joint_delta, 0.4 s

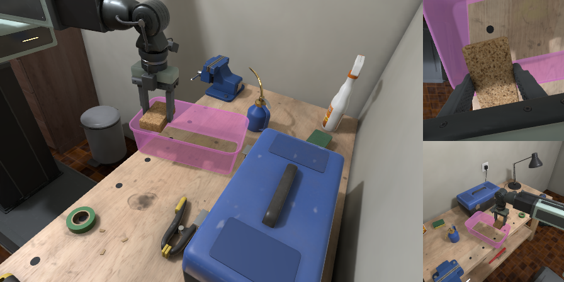R joints -14 88 0 -90 90, 642 144 143, 0 -1 -100, 97 24 0, 61. Torso joints 719. Camera 1036 -319 564, -32 69 -65, 87 48 8

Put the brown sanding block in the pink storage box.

R453501505501554491
